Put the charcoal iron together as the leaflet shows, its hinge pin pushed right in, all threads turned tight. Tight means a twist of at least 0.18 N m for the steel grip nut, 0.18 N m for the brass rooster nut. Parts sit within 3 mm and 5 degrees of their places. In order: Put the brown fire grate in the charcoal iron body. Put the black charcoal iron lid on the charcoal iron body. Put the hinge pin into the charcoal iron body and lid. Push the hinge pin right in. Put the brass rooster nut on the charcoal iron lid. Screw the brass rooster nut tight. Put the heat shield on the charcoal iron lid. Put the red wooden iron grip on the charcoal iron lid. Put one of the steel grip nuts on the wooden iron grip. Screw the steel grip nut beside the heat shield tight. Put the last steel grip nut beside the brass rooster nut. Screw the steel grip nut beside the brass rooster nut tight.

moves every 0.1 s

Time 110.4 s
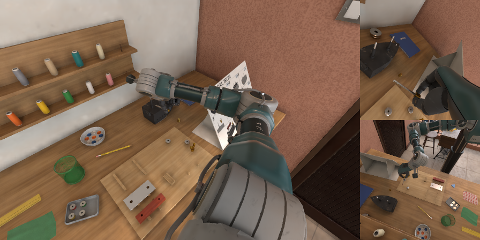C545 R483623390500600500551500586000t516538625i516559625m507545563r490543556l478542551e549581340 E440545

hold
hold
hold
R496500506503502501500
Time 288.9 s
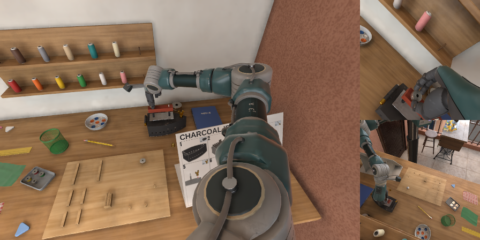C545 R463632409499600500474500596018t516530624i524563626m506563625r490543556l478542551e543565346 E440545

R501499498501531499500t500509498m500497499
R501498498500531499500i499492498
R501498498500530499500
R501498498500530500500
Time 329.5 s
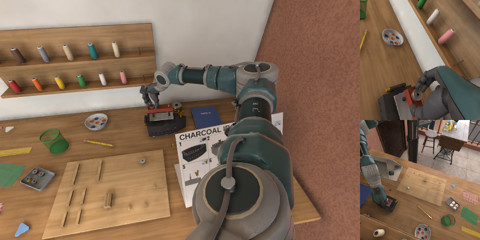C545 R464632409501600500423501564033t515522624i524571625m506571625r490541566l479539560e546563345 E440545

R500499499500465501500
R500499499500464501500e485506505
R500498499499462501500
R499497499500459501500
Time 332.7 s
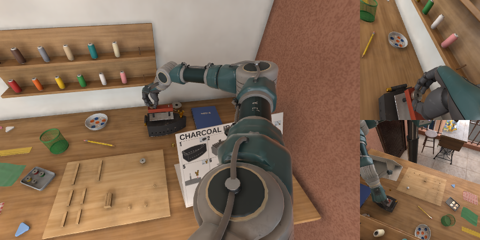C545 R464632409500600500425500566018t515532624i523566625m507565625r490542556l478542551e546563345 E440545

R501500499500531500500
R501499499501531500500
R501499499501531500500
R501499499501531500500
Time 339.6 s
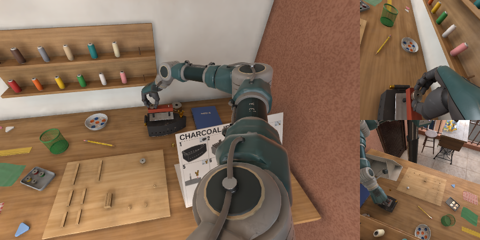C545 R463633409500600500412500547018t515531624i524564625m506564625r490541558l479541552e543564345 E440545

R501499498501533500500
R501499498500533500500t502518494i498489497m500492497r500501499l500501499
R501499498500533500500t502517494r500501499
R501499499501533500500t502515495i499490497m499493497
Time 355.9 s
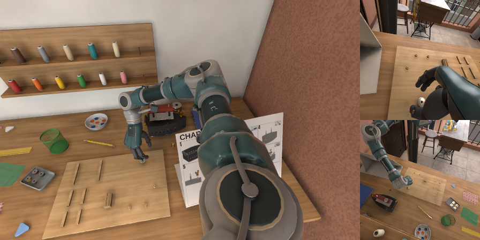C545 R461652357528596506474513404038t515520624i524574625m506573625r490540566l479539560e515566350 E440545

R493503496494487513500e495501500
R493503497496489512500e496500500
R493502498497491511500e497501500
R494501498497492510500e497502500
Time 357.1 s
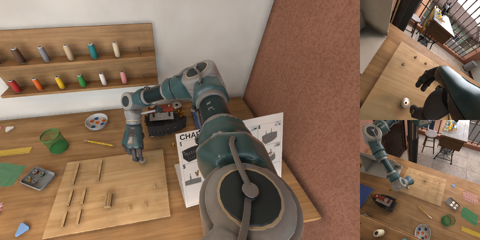C545 R454655356500600500498500400038t515520624i524574625m506573625r490540566l479539560e513566350 E440545

R500507499
R500514501
R499522502
R499526502
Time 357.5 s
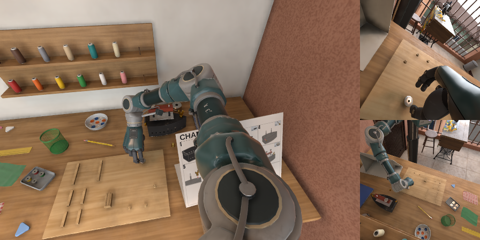C545 R454660357500600500498500400038t515520624i524574625m506573625r490540566l479539560e511569349 E440545

R499526500500500500500
R500522499e487512496
R501516498
R501510499
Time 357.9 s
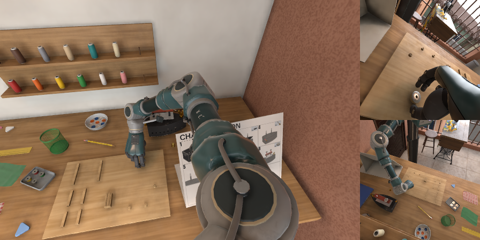C545 R454669358500600500498500400038t515520624i524574625m506573625r490540566l479539560e506574348 E440545

hold
hold
R500499498
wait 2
Rt500505500i500495500m500495500
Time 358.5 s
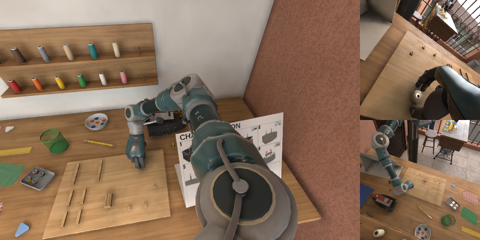C545 R454671358500600500498500400038t515520624i524574625m506573625r490540566l479539560e506575348 E440545

Rt500510500i500490500m500489500
Rt500511500i500489500m500489500
Rt500501500i499500500m500499500
Rt501505499i499499500m500499499r500500499l500500499
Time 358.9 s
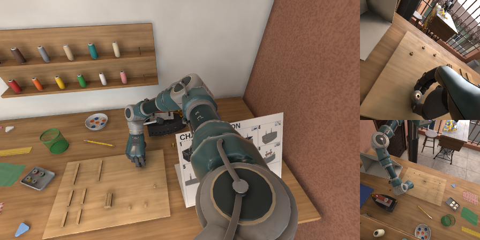C545 R454671358500600500498500400021t515528624i524565625m506565626r490540566l479539560e506575348 E440545

Rt501511497i499496499m500496498r500500497l500500497
Rt501515496i499492498m500492497l501500497
Rr500500497
Rt500510497m500494498r500500497l501501497
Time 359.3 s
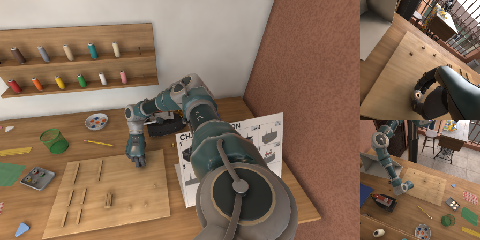C545 R454671358500600500498500400019t516531624i523565625m506564625r490540563l479539557e506575348 E440545

Rt500508498i500495499m500495499
Ri500496499r500500497l500500498
Rr500500497l500500498
R501498498l500500498
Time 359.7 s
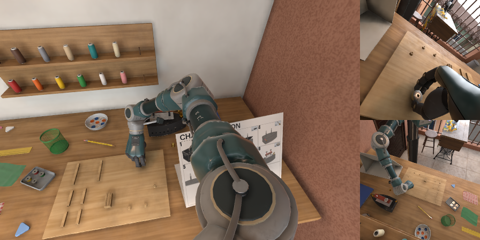C545 R454671358500600500498500400019t515530624i524564625m506564625r491540559l479540554e506575348 E440545

R501495499
R501491499r499501498l500501498
R500487499
R501481498
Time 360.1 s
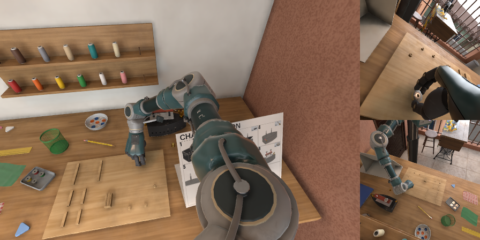C545 R454668358500600500498500400019t515530624i524564625m506564625r490541557l479541552e507573348 E440545

R501473499500501500500
R502464503500504500500r500502499l500501499
R505456507500508500500e519478504
R508453512500513500500
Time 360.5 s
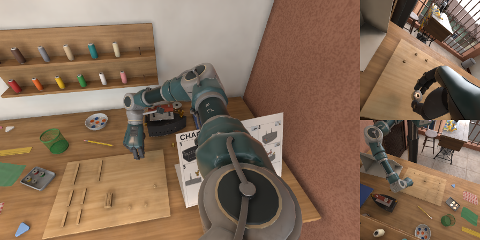C545 R455655359500600500492500400019t515530624i524564625m506564625r490542556l478542551e514566350 E440545

R510453515500516499500
R511456517500518499500
R510457517500518500500
R509461516500516500500
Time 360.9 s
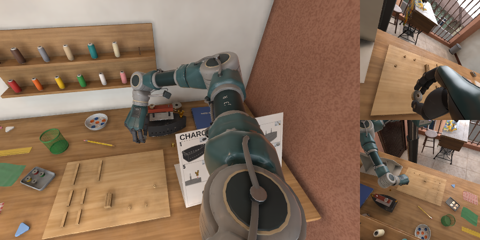C545 R459637366500600500469500405019t515530624i524564625m506564625r490543556l478542550e526559350 E440545

R508467513500514499500
R506477509500510499500
hold
hold
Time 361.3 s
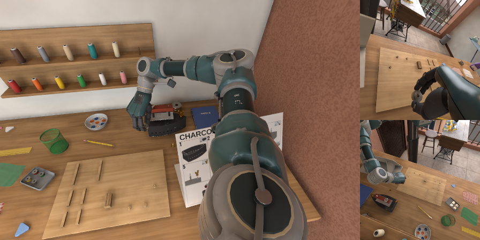C545 R461627371501600499456500410019t515530624i524564625m506564625r490543556l478542550e531557349 E440545

R500499498
R500499498
hold
R501499502501502501500
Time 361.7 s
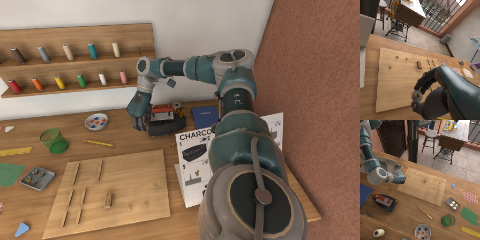C545 R461627371501600499456500410019t515530624i524564625m506564625r490543556l478542550e531557349 E440545

R501498510502505501500
R503496521502510500500
R505494531502515500500
R510494540502520500500
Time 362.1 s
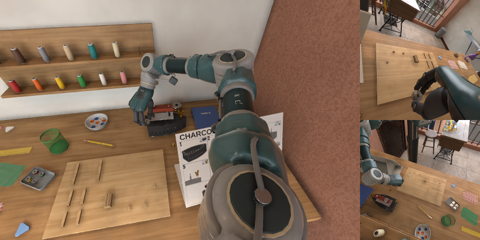C545 R462626379500600501445501417019t515530624i524564625m506564625r490543556l478542550e531558349 E440545

R516493546502524501500
R523493548502527501500
R529494546501527500500
R533496541500526500500t501510497i499495499m500494497
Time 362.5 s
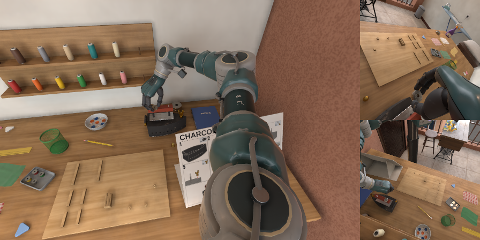C545 R470623398500600502419501441019t515530624i524564625m506564625r490543556l478542550e533558348 E440545

R532497534499524500500t502512497i499494499m499493497
R529498526499520500500
R521499516499513500500t501514496i499494498
R512499507500507500500t500511497m500494498
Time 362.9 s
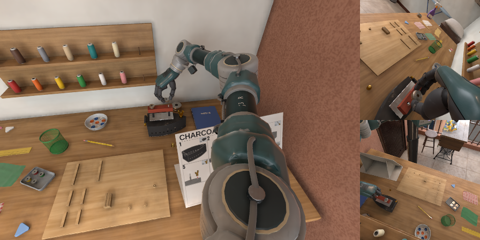C545 R482623410500600500406500466018t517531624i524564625m506563625r490543556l478542550e534560348 E440545

Rt499508498i499496499m501496499e499514500
Ri499496499m501496498e500524498
hold
hold
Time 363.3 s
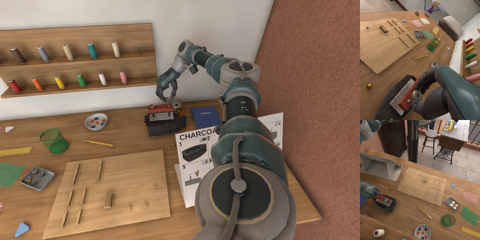C545 R483623411500600500405500468019t516530624i524564625m507564625r490543556l478542550e536565347 E440545

R501502499
R501507499
R501511500
R501512499
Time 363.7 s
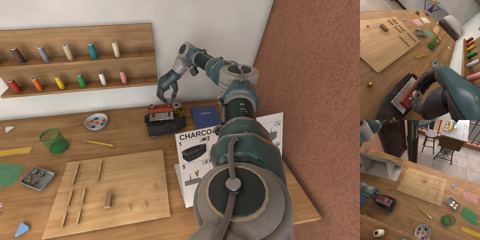C545 R483626411500600500405500468019t516530624i524564625m507564625r490543556l478542550e534567348 E440545

R501509499500500501500
R501505498
R500503497
R500502497
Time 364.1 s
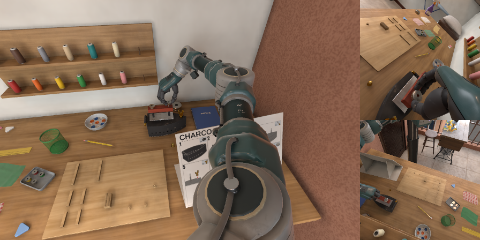C545 R483629412500600500405499468019t516530624i524564625m507564625r490543556l478542550e533568348 E440545

R500502497
R500502497
R500503497
hold
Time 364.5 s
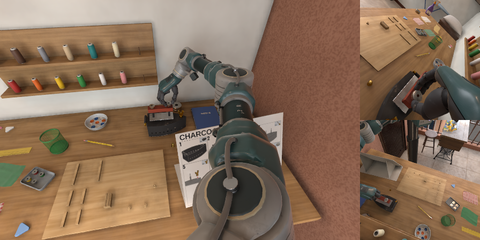C545 R483631412500600500405500468019t516530624i524564625m507564625r490543556l478542550e533569348 E440545

R501501498
hold
hold
hold
hold
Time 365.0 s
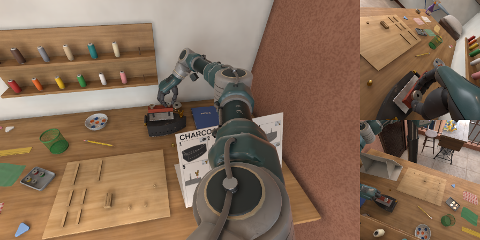C545 R483631412500600500405499468019t516530624i524564625m507564625r490543556l478542550e532569348 E440545

hold
R502499497
hold
hold
Rt500510497i499495498m499494498
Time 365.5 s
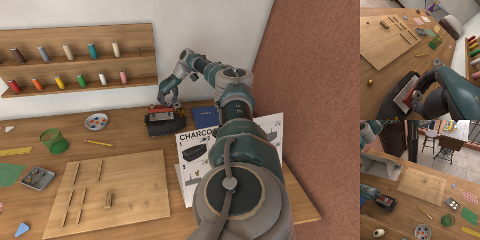C545 R483632412499600500405499468019t515531624i524565625m507564625r490543556l478542550e533569348 E440545

Rt500512496i499494498
R501498497t500513496i499493498m500493498
R501499497
R501500497m500492497
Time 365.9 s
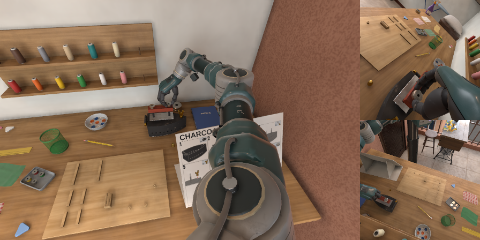C545 R484631412500600500405499468018t515532624i524565625m506565625r490543556l478542550e533569348 E440545

R501501497500506500500
R501500497500518500500
R501500497501527499500
R502500497501530499500
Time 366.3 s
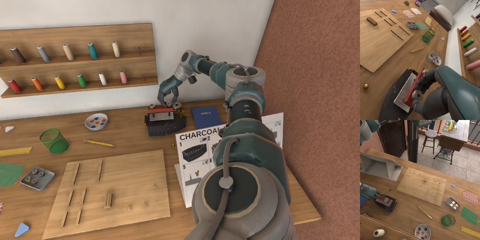C545 R484632412500600500401500488018t514532623i524565625m506565625r490543556l478542550e542566346 E440545

R501500497501531500500t503512497
R501500497500531500500
R502500497500531500500
R502500497500531500500
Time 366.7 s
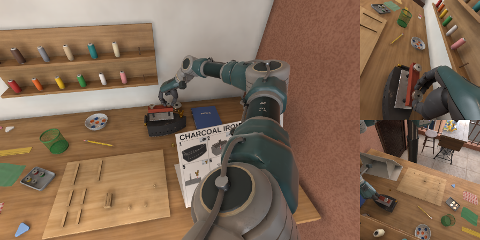C545 R483632411500600500404500530018t515532624i524565625m506565625r490543556l478542550e552560342 E440545

R502500497501531499500
R502501497501531499500
R502501498501531499500
R502501498501531499500
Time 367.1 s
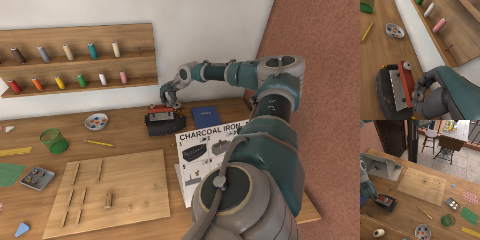C545 R484632411500600500425500566018t516532624i524566625m506565625r490543556l478542550e557557340 E440545

R502500498501531499500
R502500498501531500500t500510496i498491497
R502500498501531500500
R502500499500531499500
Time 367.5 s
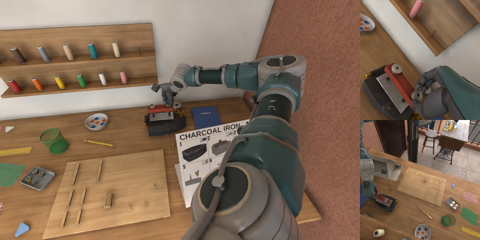C545 R483632411499600501454499589018t517532624i524566625m506564625r490543556l478542550e557557340 E440545

R502499499500532499500
R502499498501532499500
R503499498501531499500
R503499498501531499500
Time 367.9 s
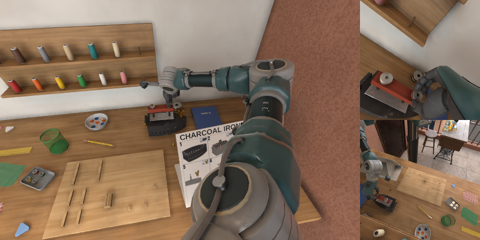C545 R483632411500600500500500600018t517531623i524565625m506563624r490543556l478542550e552560342 E440545

R502498498500531499500t498512497i499492498m500494498e479512509
R502498499500531499500
R502498499501531499500
R502499498501532499500
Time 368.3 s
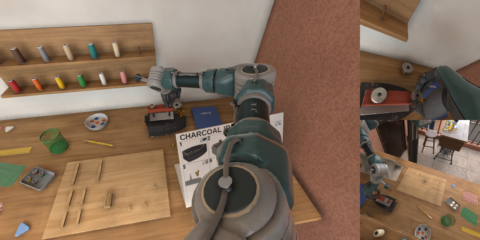C545 R483632411500600500541500591018t516530624i524564625m506563624r490543556l478542550e544565345 E440545

R502498498501532499500
R502498498500531499500e470509507
R502498498500525499500
hold
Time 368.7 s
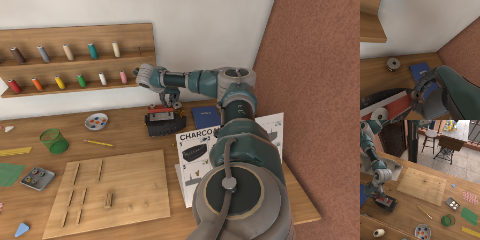C545 R483632411500600500573500568018t516530624i524564625m506563624r490543556l478542550e534569347 E440545

hold
R503498498
hold
R503498498500501500500t499511497i499495499m500497499
Rt500504499i500499500m500499500
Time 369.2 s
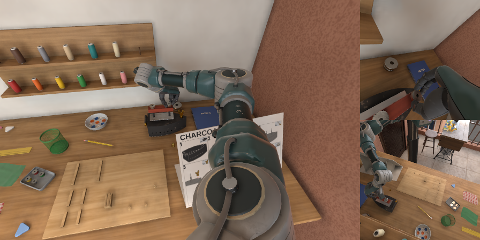C545 R483632411500600500575500566018t516530624i524564625m506563624r490543556l478542550e533569347 E440545

Rt500499500i500501500m500501500
Rt500499500i500501500m500501500
Rt500499500i500502500m500502500
Rt500499500i500503500m500503500
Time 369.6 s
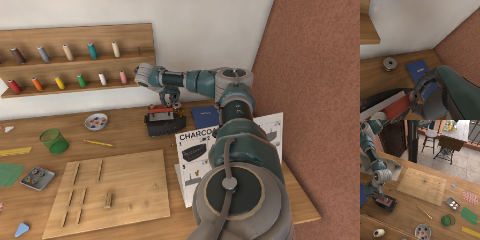C545 R484632411500600500576500565023t516526625i524565625m507564625r490543556l478542550e533569348 E440545

Rt499495500i500506500m500507500r500499501l500499501
Rt499491499i500508500m500510500r500497503l500499503
Rr500498506l501498506
Rt499496500r500499504l500500504
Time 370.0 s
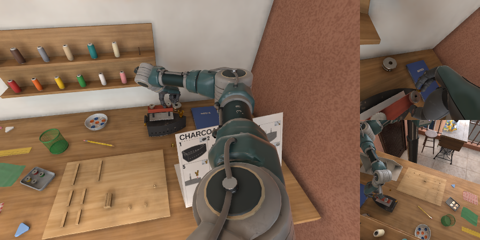C545 R484632411500600500576500565039t515519624i524573625m507573625r490540559l478540553e533569348 E440545

Rr500500503l500500502
Ri499501500r500500502l500500502
R500499498500497500500m500501500
R500499499500481500500r500500502
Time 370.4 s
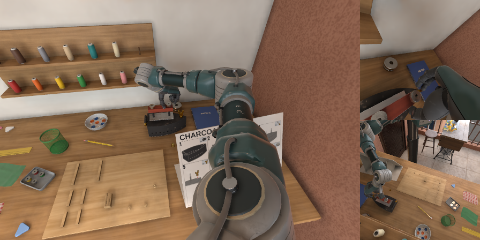C545 R483632411500600500573500568042t515518624i523575625m507575625r490540563l478540557e533569348 E440545

R501500499500463500500r500500502l500500502
R503499498500453500500r500500502
R503499497500451501500r500500502
R501499498499450501500
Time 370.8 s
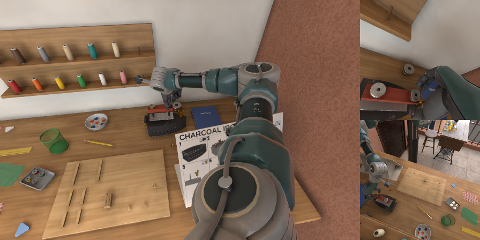C545 R484632411501600500519500598042t515518624i523575625m507575625r490540565l478540559e547563344 E440545

R500499499499450501500r500500501l501499501
R500499499499453501500
R500499499499456501500
R500499499500460501500
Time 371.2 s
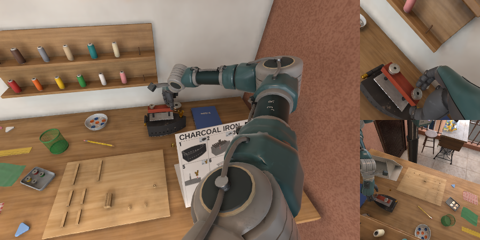C545 R484632411501600499456501590042t515518624i523575625m507575625r490540566l479539560e556557340 E440545

R500498499500464501500
R500498498500467501500
R500498499500468502500
R500498499500468501500
